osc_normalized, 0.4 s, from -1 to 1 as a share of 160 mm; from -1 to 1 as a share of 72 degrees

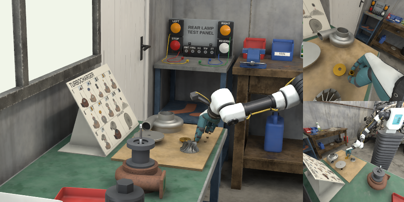R 337 -607 31, 32 -11 -94, -30 -95 0, 10, tips 15 29 125, 15 63 126, 6 43 74, -10 41 65, -21 39 59. Base. Camera 1022 1155 655, -26 -93 -25, -96 27 2

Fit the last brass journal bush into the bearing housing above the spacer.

[0.000, 0.000, 0.000, 0.000, 0.000, 0.000, 1.00, 0.002, 0.018, -0.011, 0.007, -0.039, -0.017, 0.000, 0.000, -0.013, 0.000, 0.000, -0.009, -0.001, 0.000, -0.010, 0.000, 0.000, 0.000]
